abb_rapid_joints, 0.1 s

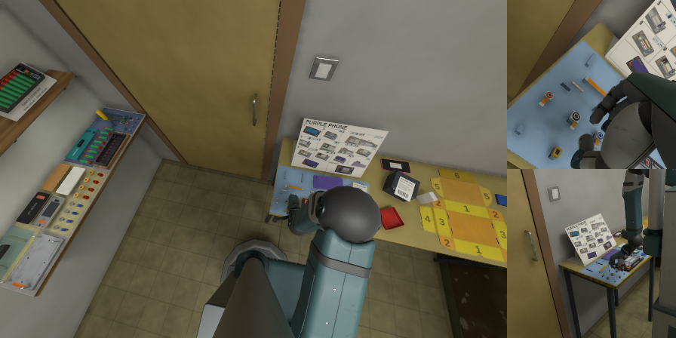R joints -86 60 124 -41 0, 77 442 39, 0 0 -100, 7 100 0, 9, tips 18 30 107, 18 64 108, 6 44 74. Torso joints 802. Base. Head 100 66. Camera -70 232 908, -7 40 -91, 98 18 0
MoveAbsJ [-85.9,59.5,123.9,-40.6,0.2], vmax, fine, tool0;
g_MoveTo 8.7;
Set_thumb [17.5,29.9,106.8];
Set_index [17.6,63.8,107.9];
Set_middle [6.5,43.6,74.3];
Set_torso [801.7];
Set_base [0.0,0.0,0.0];
Set_head [100.4,65.9];

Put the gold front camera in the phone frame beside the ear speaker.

MoveAbsJ [-86.3,59.9,125.5,-42.7,-0.4], vmax, fine, tool0;
g_MoveTo 8.5;
Set_thumb [17.5,29.7,107.2];
Set_index [17.4,63.6,107.8];
Set_middle [5.7,43.7,74.2];
Set_head [100.2,65.9];
